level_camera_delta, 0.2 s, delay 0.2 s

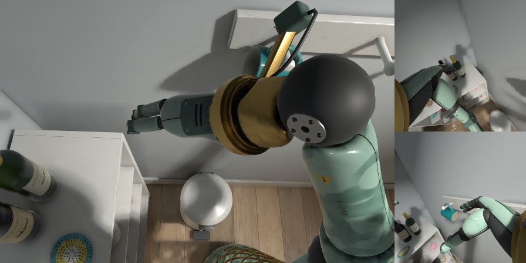R 416 347 207, -84 49 -23, -29 -5 96, 81, tips 13 -10 103, 18 89 104, 3 90 105. L 19 337 155, 15 94 32, 99 -16 2, 81, tips 13 31 89, 18 -110 90, 3 -111 91. Camera 1788, 6 92 38, 100 -7 0

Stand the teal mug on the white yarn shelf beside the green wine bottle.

R498500501500500500500 L541600580513564432500t500500500m500500500
